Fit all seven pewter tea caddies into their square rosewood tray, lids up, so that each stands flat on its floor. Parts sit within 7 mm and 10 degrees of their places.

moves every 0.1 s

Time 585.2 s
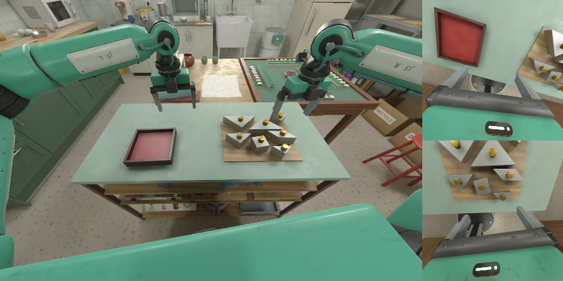C550 R570580345500600500599500514110e646538293 L471579356500600501599500515110e391536310

R499499499 L499499499
B500505502
B500518507
B501533513
B501541516
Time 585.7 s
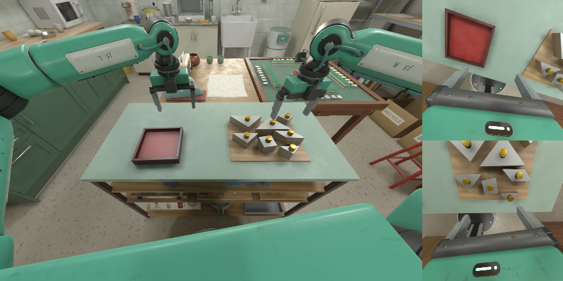C550 R569580345500600499599500514110e647538293 L470579356500600500599500515110e392536310

B500538515
B500526511
hold
hold
hold
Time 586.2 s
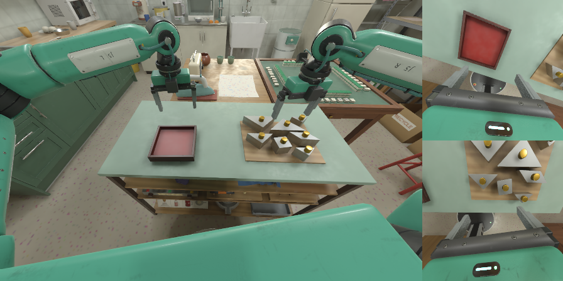C550 R570580345500600499599500514110e646538293 L471579356500600500599500515110e390536310

R499499499
hold
hold
hold
hold
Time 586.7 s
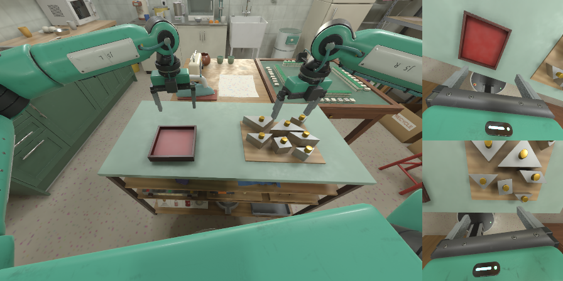C550 R570580345500600499599500514110e647538293 L471579356500600500599500515110e391536310

hold
hold
R496503502500504500484 L493499495
R495508504500509500469 L487499490
R494509505500513500500 L478499484
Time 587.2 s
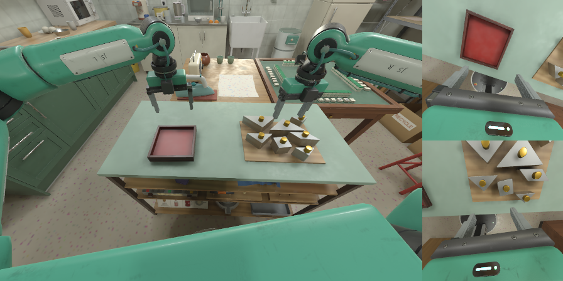C550 R569583346500600499600500506079e646538294 L467579354500600501599500515110e388536308

R495507505500517500483 L471499478
R495507504500519500500 L463499473
R495507504500519500485 L457499469
R496507504500519500500 L455499467
R496507504500519500500 L455499467e461504462
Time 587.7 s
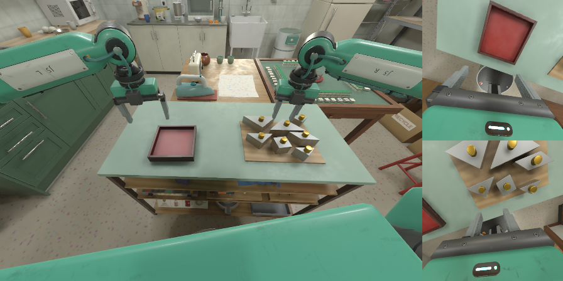C550 R567586349500600499597500475048e644538297 L449579341500600501599500515110e370538294

R496507503500519500500 L455499467e464504460
R496507503501519499500 L454499467e466505457
R496507504501519499500e495496506 L455499467
R496507504500519500500 L455499467
R496507504500519500500 L455499467
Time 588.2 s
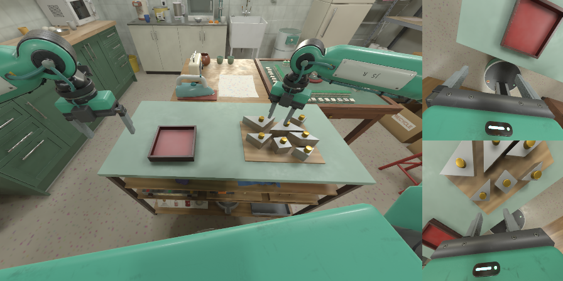C550 R565591352501600499580499440048e643538300 L423579322500600501599500515110e351541270

R497508503500519500500 L455499468
R497508504500518500500 L455499468
R497507504500518500500 L455499467
R496507503500519500500 L456499467
R496508503501519500500 L456499468
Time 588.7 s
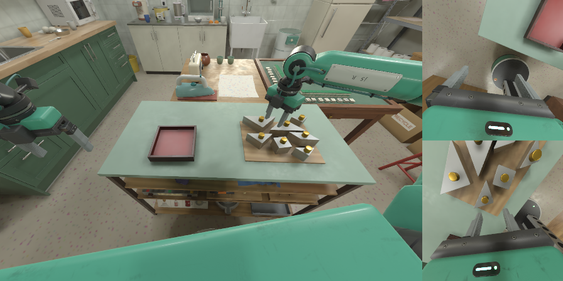C550 R564595354501600499558499418048e641539303 L402579307500600501599499515110e340549241

R497508503501519500500e496497504 L458499469
R498508503500519500500 L461499471
R498508503500519500500 L467499475
R498509504500519501500 L473499481
R498509504500519500500 L481499486
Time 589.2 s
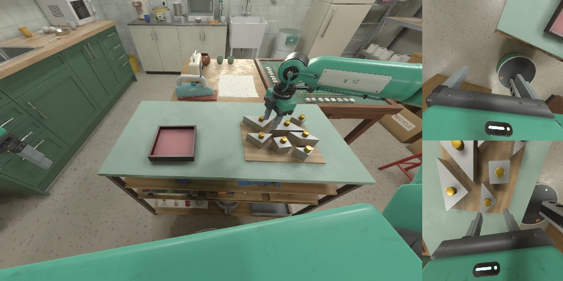C550 R562600357500600499526499403048e639538305 L383579294500600501599499515110e339554217

R498508503500519500500 L488499490
R498508502501518500500 L495500495
R498509502501518500500 L499500498
R498511502500519500500
R499512502500518500500e497500504
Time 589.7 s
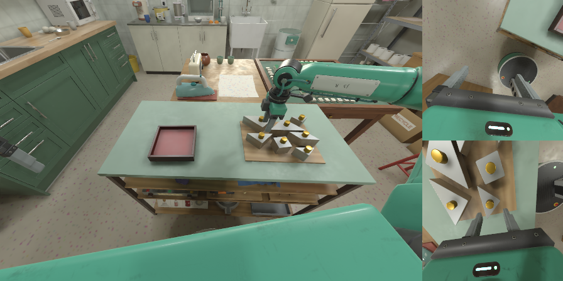C550 R561606358500600499488499401048e638540307 L379579292500600501599500515110e339555213

R499512501500512500500
R499510500500506500500
R500507500
hold
hold
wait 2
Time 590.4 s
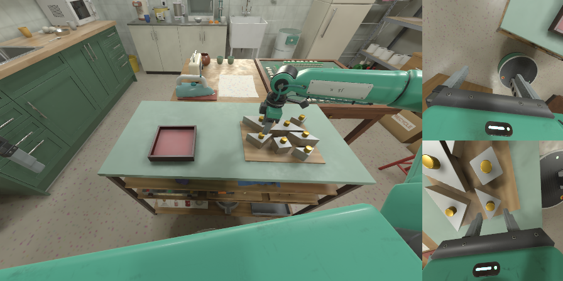C550 R561610359501600499480499402048e637540308 L379579292500600501599500515110e339555213

hold
R501498498 L501498499
hold
hold
hold
R502505502
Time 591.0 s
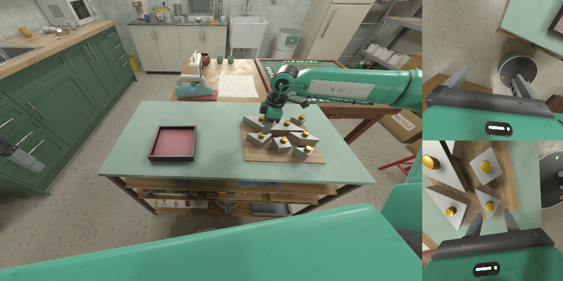C550 R561610359501600499480499402048e637540308 L379579292500600501599500515110e339555213

R503511504
R503519503501500500500
R502524502
R501525500501500501500
R500520500
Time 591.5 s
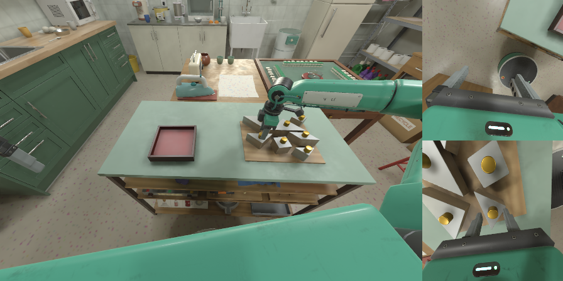C550 R562621360500600500480500402048e637544309 L379579291500600501599500515110e339555213

R501514499
R501509499
R500505499
R500501499
hold
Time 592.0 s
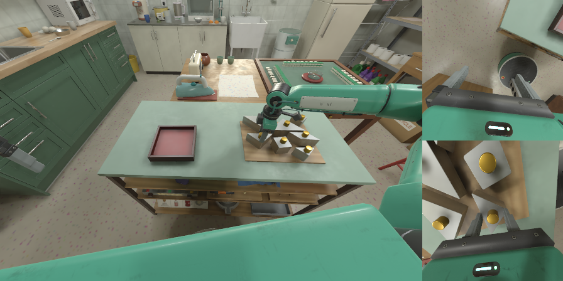C550 R562625360500600500480500402048e637546310 L379579291500600501599500515110e339555213

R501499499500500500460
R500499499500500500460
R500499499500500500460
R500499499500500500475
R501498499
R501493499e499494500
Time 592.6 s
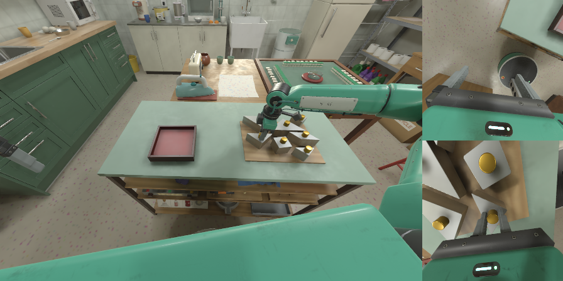C550 R562625360500600500480500402025e637546310 L379579291500600501599500515110e339555213

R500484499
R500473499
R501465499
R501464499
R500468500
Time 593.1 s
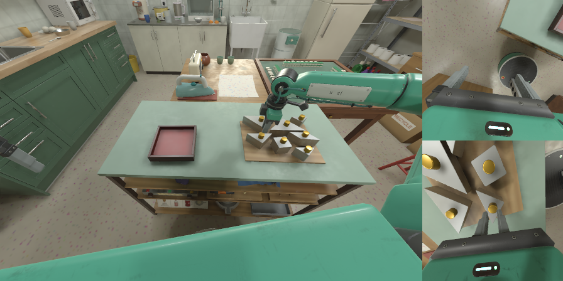C550 R562611360500600500479500402009e638541308 L379579291500600501599500515110e339555213

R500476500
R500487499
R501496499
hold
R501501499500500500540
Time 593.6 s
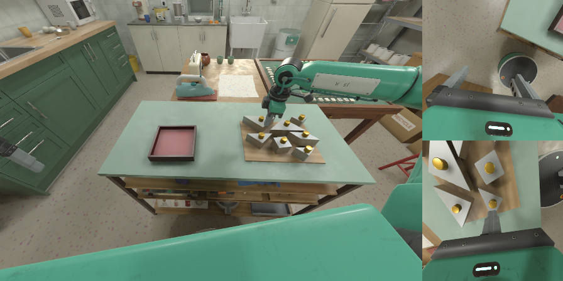C550 R562605360500600500479500402000e638539307 L379579292500600501599500515110e339555213

R500506499500500500540
R500514499500500500538
R500522499
R501525499
R501520499
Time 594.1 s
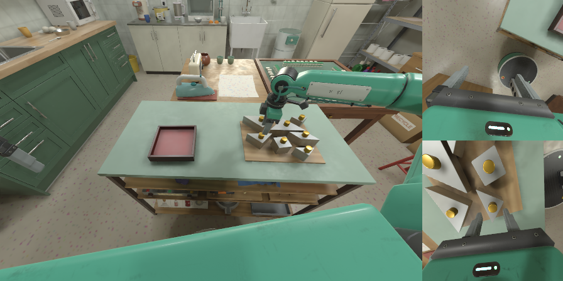C550 R562613360500600500480500402048e637543308 L379579292500600501599500515110e339555213

R501514499
hold
R500501499
R500499499
hold
R501500499
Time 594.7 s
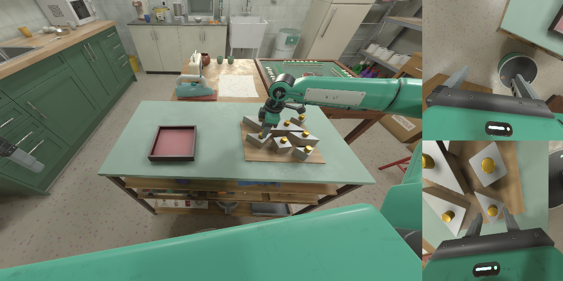C550 R562617360500600500480500402048e637544309 L379579291500600501599500515110e339555213

R502501498
R502503498
R502504498
R501504499
hold
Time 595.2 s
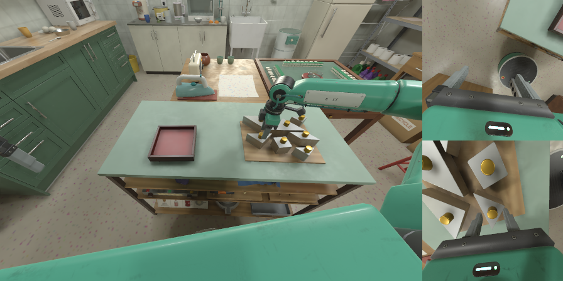C550 R562619360500600500480500402048e638545308 L379579291500600501599500515110e339555213

R500500499
hold
hold
R501504499
R501509499
R502513499
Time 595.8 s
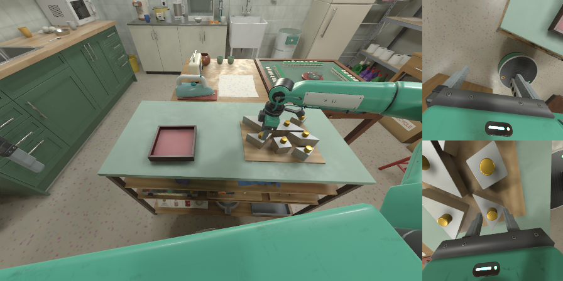C550 R562620360500600500480500402048e638546309 L379579292500600501599500515110e339555213

R501513499e496501504
R501510499
R500507499
hold
R500504499500500500460
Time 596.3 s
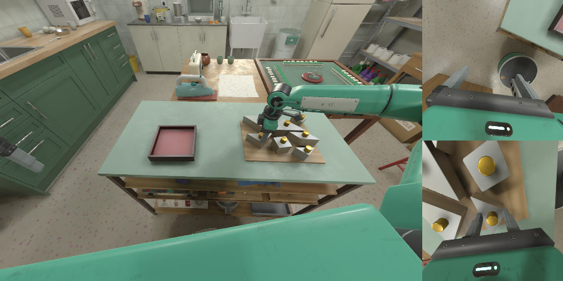C550 R562625360500600500480500402048e637546309 L379579292500600501599500515110e340555213

R500504499500500500460
R501504499500500500461
hold
R501500499
R501493499
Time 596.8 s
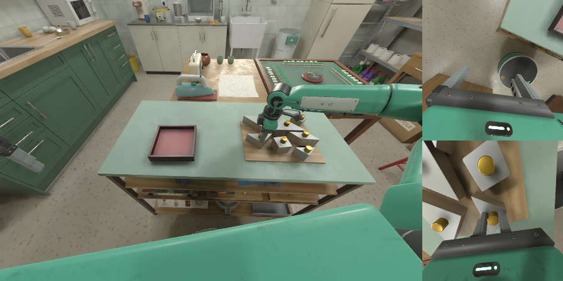C550 R562625359500600500480500402025e637546309 L379579292500600500599500515110e339555213

R501480499
R500465499
R500459498
R500461499
R501468499
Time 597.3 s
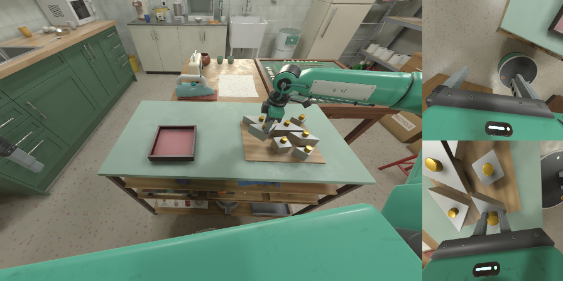C550 R562609359500600500479500402025e638542307 L379579291500600501599500515110e339555213

R501477500
R501487499e498492500
R500494499
hold
hold
hold
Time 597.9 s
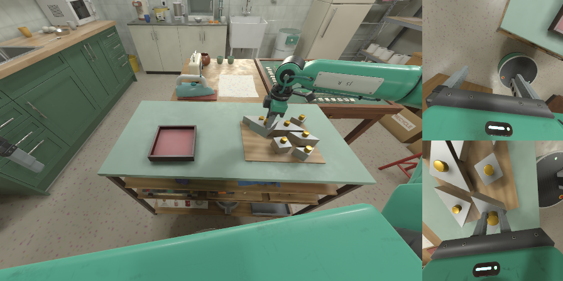C550 R562603359500600500479500402025e638539306 L379579291500600501599500515110e339555213

R494498500500499500500
R486498502500497500500
R478497503501491500500
R474497504501485500500
R475497504500482500500
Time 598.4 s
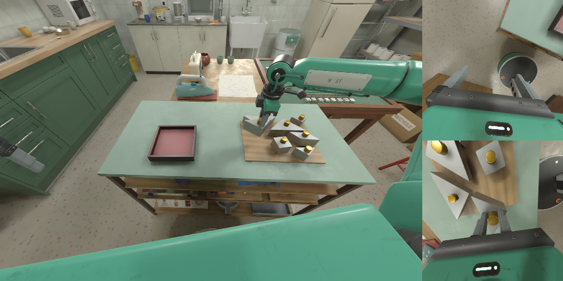C550 R556603361500600500488500401025e633538312 L379579291500600500599500515110e339555213

R478497503500481500500
R480497503501481500500
R481498503501481501500
R480498503500480501500e483496513
R480498503500480500500
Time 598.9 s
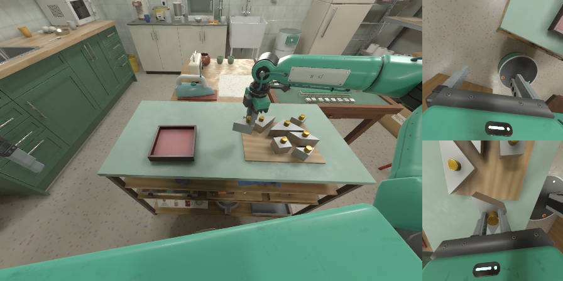C550 R543602363500600500527500404025e624536319 L379579291500600501599500515110e339555213

R480498503500481500500
R480498502500481500500
R480498502500481500500
R480499503501481500500
R480499503501481501500
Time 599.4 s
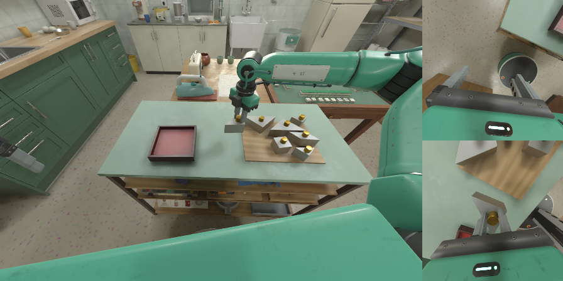C550 R532602365501600500559500419025e615536326 L379579291500600501599500515110e340555213

R480498503500481501500
R481498503500481500500
R481499503500481500500e480498510
R480499503501481500500
R480498503501481500500
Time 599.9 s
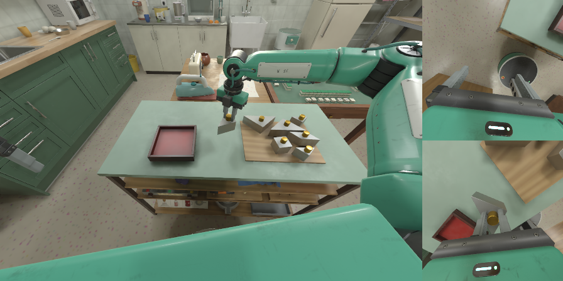C550 R521602367500600500583500445025e606536331 L379579291500600500599500515110e340555213

R480498503500481500500
R480498503500481501500
R481499503500481501500
R481499503500481500500
R480498502501480500500
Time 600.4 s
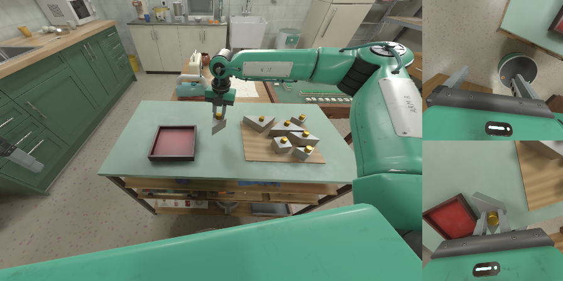C550 R510602369500600500597500478025e596537335 L379579291500600501599500515110e340555213

R480498503501481500500
R481499503500481500500
R481499503500481501500e480501506
R481498503500481501500
R481498503500481500500
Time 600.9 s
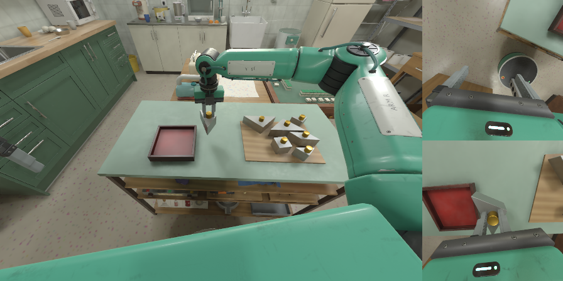C550 R499602372500600500599500513025e586538339 L379579291500600501599500515110e340555213

R480499502501481500500
R480499503501481500500
R479500503500481500500
R477502504500481501500
R470505505500485501500
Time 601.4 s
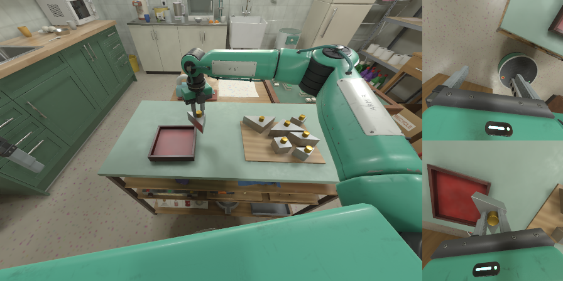C550 R487603374500600500588500547025e575541341 L379579291500600501599500515110e340555213

R465509506501490500500
R469516505501495500500
R479522503
R491519501
R498514499
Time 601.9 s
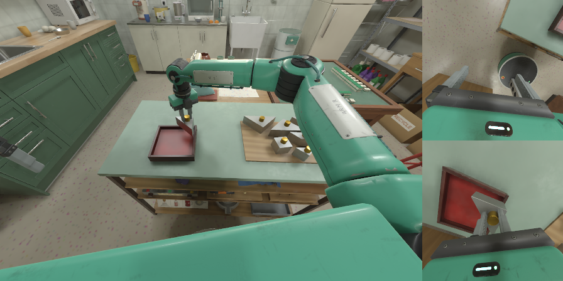C550 R474611376500600500583500555025e561547343 L380579291500600500599500515110e340555213

R501506500
hold
hold
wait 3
R502498499
hold
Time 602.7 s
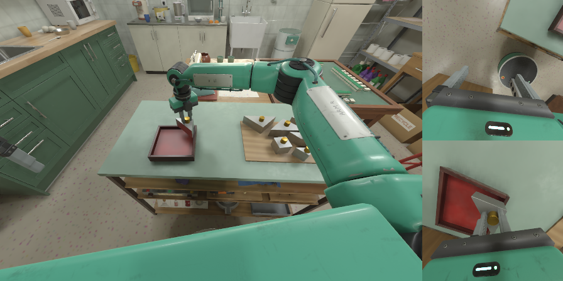C550 R474614376500600500584500555025e561548343 L380579291500600501599500515110e340555213

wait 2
R501500499
R500502499
R499504499
R499504499
R500503499
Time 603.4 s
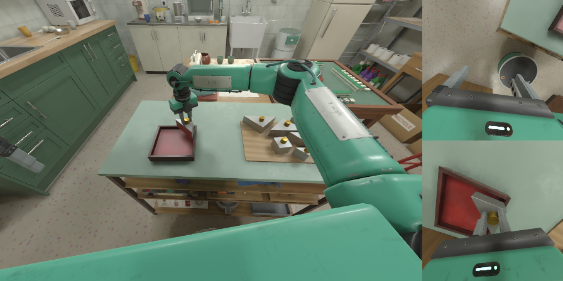C550 R473616376500600500584500555025e560549343 L380579291500600501599500515110e340555213

R501503499
R501503499
R501503500
R501502500e496499500
R501502500
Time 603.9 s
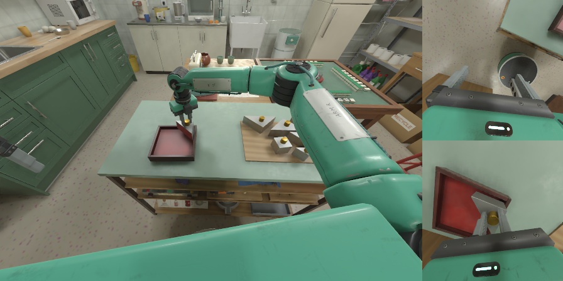C550 R473619377500600500584500555025e560550343 L380579291500600500599500515110e340555213

R501502499500500500500
R502503499
R502503500
R502503501
R502503500
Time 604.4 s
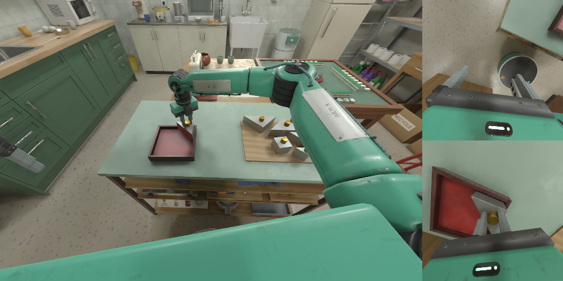C550 R473621377500600500584500555025e559550343 L380579291500600501599500515110e340555213

R502502500
R502502500
R502503499
R501503499
R501502499
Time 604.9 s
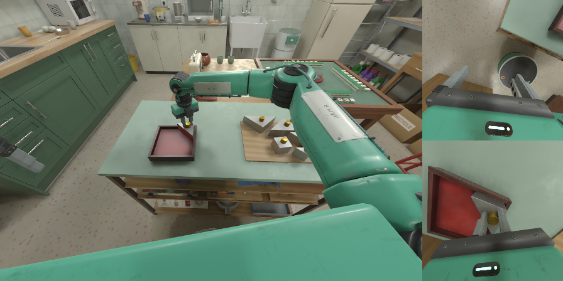C550 R474623377500600500584500555025e560552343 L380579291500600501599500515110e340555213

R501501499
hold
R501500499500500500500
hold
hold
R501498499
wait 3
R501499499500500500511
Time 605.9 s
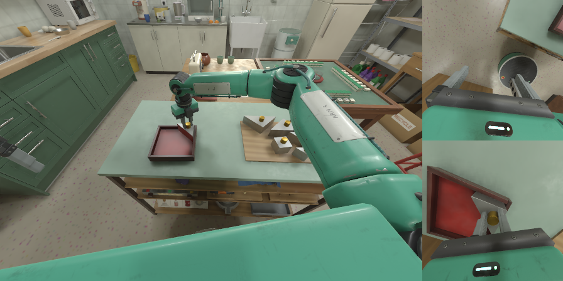C550 R474624377500600500584500555025e559552343 L380579291500600500599500515110e340555213

hold
hold
hold
R501497500
R501491499
R504484498
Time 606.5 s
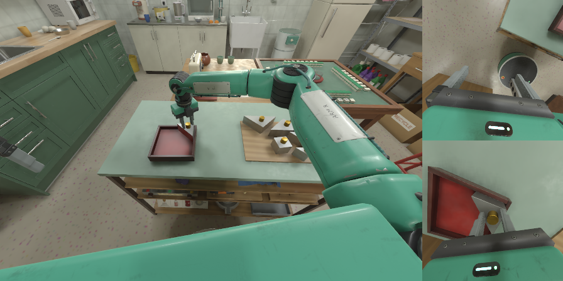C550 R474622377500600500584500555036e559551343 L380579291500600501599500515110e340555213

R512475498500501500500
R524473497500503500500
R540479496500507500500
R552489494500511500512
R557495494500514500500
